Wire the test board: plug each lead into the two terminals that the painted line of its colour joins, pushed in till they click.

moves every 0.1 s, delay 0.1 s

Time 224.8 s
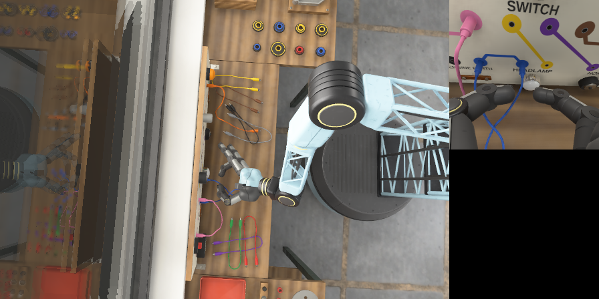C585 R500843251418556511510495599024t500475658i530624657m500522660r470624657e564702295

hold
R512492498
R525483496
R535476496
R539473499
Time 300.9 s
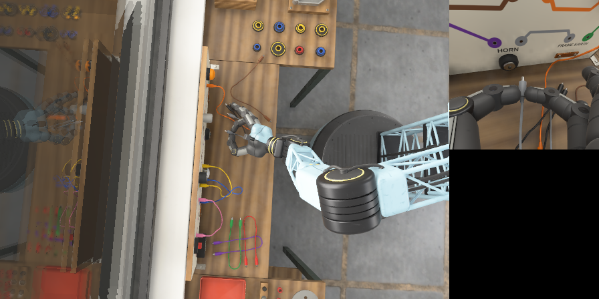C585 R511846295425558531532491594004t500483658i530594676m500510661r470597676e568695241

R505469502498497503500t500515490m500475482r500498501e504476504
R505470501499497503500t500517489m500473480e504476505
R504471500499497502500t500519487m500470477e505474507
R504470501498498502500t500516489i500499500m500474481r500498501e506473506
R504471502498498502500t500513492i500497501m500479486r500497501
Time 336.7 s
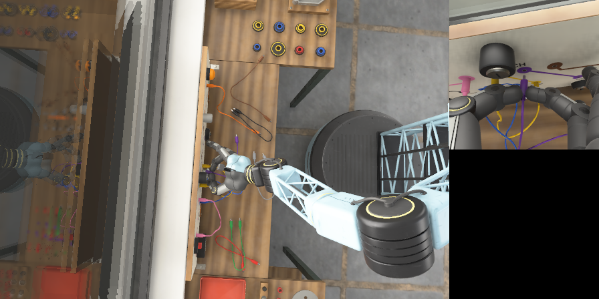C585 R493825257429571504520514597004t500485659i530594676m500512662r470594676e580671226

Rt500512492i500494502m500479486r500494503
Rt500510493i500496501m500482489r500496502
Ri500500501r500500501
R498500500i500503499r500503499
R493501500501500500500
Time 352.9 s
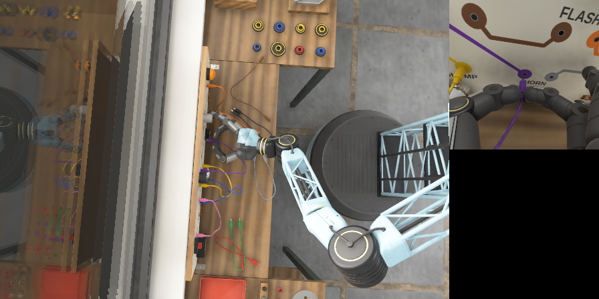C585 R495846287410540515510486599003t500483659i530594677m500510661r470594677e585732205

R495498501500499501500e501505500
R497497500501498505500t500513492i500500499m500481488r500501499
R498501500501498509500t500514491m500478485
R500502501501499513500t500514492m500481486
R501502501501498514500t500515492m500478485
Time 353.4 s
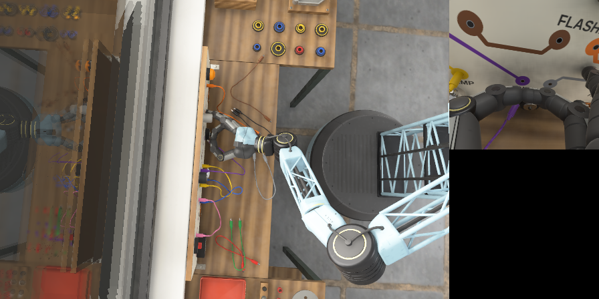C585 R492845288407534514509486599000t500487656i530594676m500504658r470594676e585736206

R501502501501498515500t500516490m500476482e508535504
R501502501502498515500t500517489m500475481
R501502501502498514500
R501501501501499509500
Rt500515490i500498501m500476482r500498501
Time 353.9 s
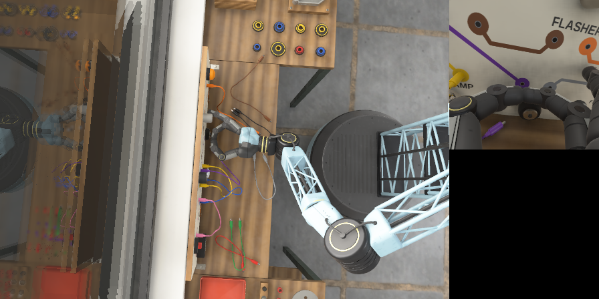C585 R492846288401510511510486599000t500488656i530594676m500505658r470595676e589753208

R500500499t500511492i500493503m500481486r500491504
R500500500t500507495i500491503m500486491
Rt500503497i500491503m500492495r500491503
R504500500500501497500t500502497i500499501m500495495r500499500
R510501499499503493500t500495499i500514494m500506499r500517493
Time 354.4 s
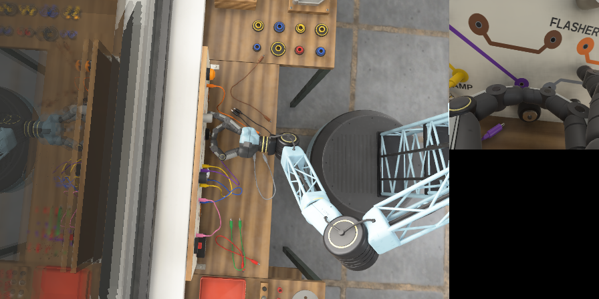C585 R493846289401507511510486599000t500487656i530586679m500505658r470587679e589754209

R515502498498504489500t500487501i500528487m500518502r500524489
R518503498497505486500t500485502i500526486m500521503r500525487
R518504498497505485500i500518489m500516503r500518489e499468487
R517504498497506485500t500494501i500515489m500507501r500515489e499468489
R512507497497506486500t500499500i500512491r500511491
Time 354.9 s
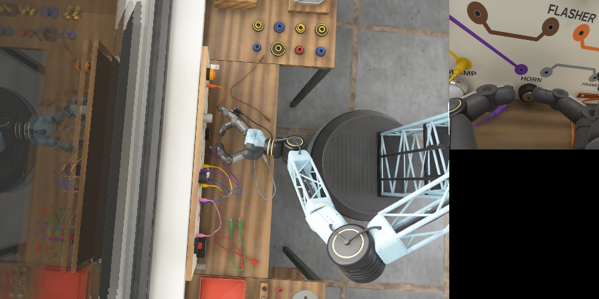C585 R500848288405526517514487598026t500474657i530613666m500524660r470613667e588742204

R506509498497507486500m500499500r500508493
R501511498497508486500t500501501
R500511498497509486500t500501501
R498513496497509486500t500501501m500499500e494475504
R495515493497508487500t500501500
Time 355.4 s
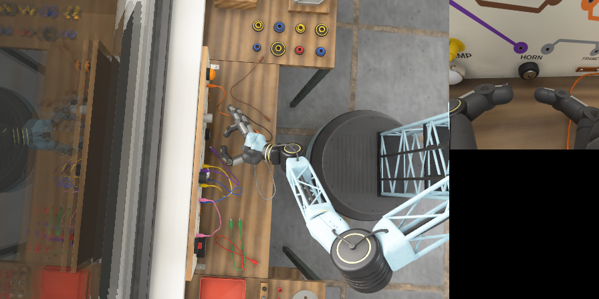C585 R504853287417549527524488596028t500473658i530625657m500524660r470624657e585726204

R490516490497505489500t500501500m500499500
R486516488498503493500t500502500m500499500
R488512489m500499500
R494506493t500501500
R499500498
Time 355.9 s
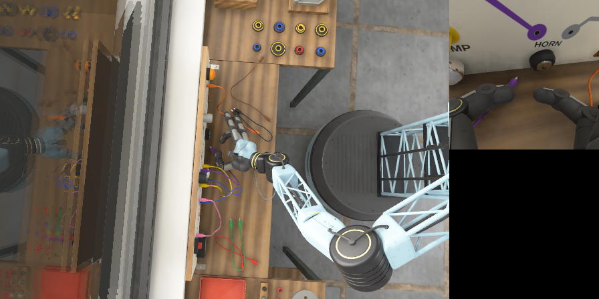C585 R499862282428562532531487594025t500475658i530625657m500523660r470624657e583723206

hold
hold
hold
R493506497
R486512495499500500500
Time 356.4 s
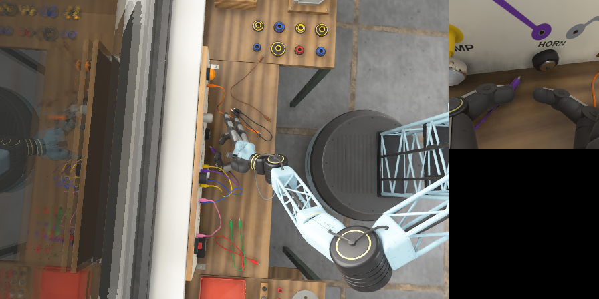C585 R499862282428562531530487594025t500475658i530625657m500523660r470624657e583723206

R488514496e499515504
R494512498e501514501
R499507499
Rt500500501m500498500
Rt500503501m500495500
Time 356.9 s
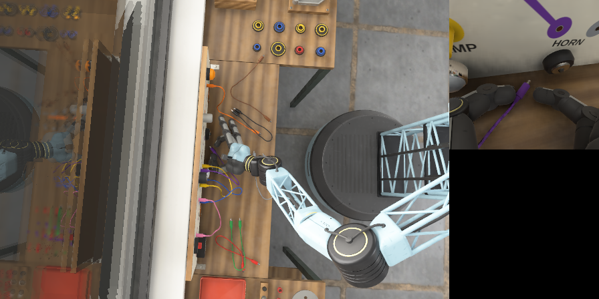C585 R494866280428562531530488594023t500476657i530625657m500523660r470626656e583728206

Rm500495500
Rt500503501m500495500
Rt500503501m500495500
Rt500503501m500495500
Rt500503501m500495500
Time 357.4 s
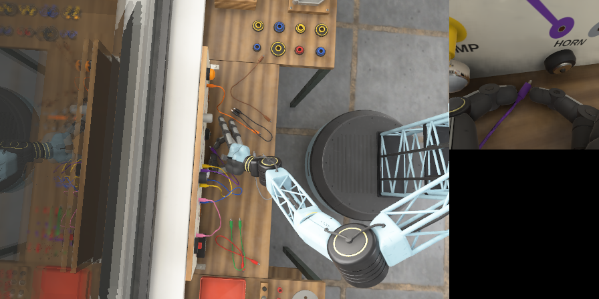C585 R494867279428563531530488595015t500479657i530625657m500517660r470627655e583728206

Rt500504500m500495500
Rt500504500m500495500
Rt500502498m500495497r500497503
R501502502t500501499i500498502r500495505
R501495502t500503499i500497503m500494496
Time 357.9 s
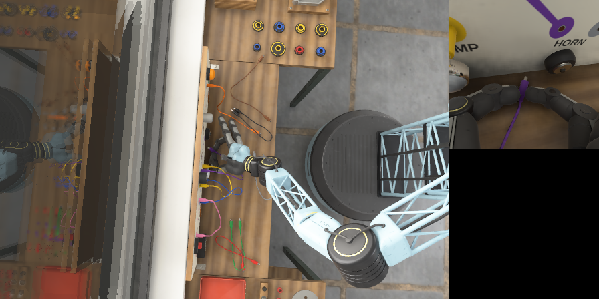C585 R494867279428563531530488595006t500482658i530625657m500512661r470627655e583728206

R501486501t500504499i500496503m500494497r500495505
R500481500i500496503r500496504
R500482500t500505498i500497503m500493497r500497503e499483499
R500490500i500493506m500491496r500496503e500492499
Rt500506497i500492506m500490495r500495504e501498498
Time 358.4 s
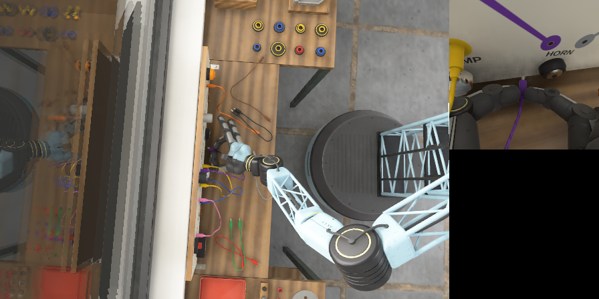C585 R495861280428563531530488594005t500483658i530620661m500510660r470620661e583721206

R500500501t500507497i500494504m500490495r500496503
Rt500508496i500497502m500489494r500498501
Ri500495503m500488494r500499501
Rt500509495i500492505m500487493r500499500
R502500502500499501500
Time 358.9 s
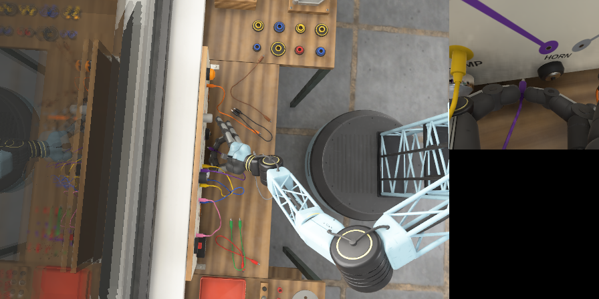C585 R494859280428563531530488595004t500483659i530612667m500510660r470610669e583721206

R508498511501495503500t500510494i500493504m500485491r500500499
R514495519502492506500i500493504r500502499
R515491521503490508500t500511494i500494503m500484491r500503498
R511485517503489510500t500512493m500483490r500504497e500517503
R504476508503490512500r500504497e504513496
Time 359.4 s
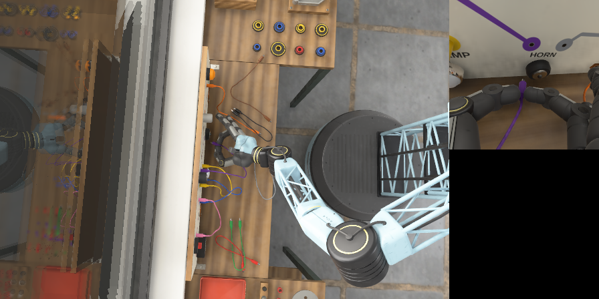C585 R499857286421556525522487597004t500482659i530600674m500510660r470606672e581723208

R497472501502492512500t500513492i500501499m500482489r500505496e505509494
R489477498501495510500i500503498m500482488r500507495e504506495
R485486499501497507500t500514492i500504498m500481488
R489495500t500514491i500504498m500480487r500508495
R496498500t500515491i500501500r500506496
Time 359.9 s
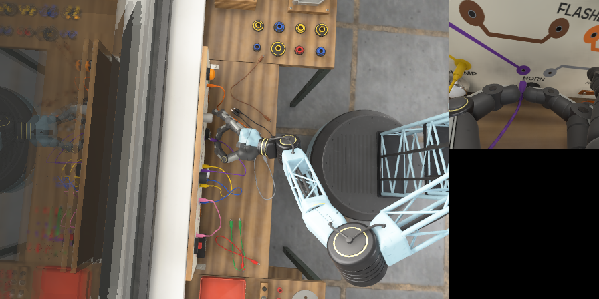C585 R496846287410541516512487598004t500482659i530601673m500509660r470606672e583728207

Rt500511493i500495502m500485491r500503498
Ri500494503m500486492r500500499
Ri500494503r500499500
R500500501500499500500i500496502
R499500501500498500500
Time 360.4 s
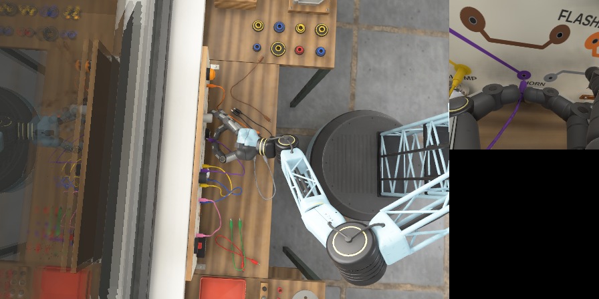C585 R495845287410540516512487598003t500482660i530597675m500509660r470605672e583728207

R498501501500498500500
R497501501500497500500
R498500501500497501500
R498500501500497501500
R498500500
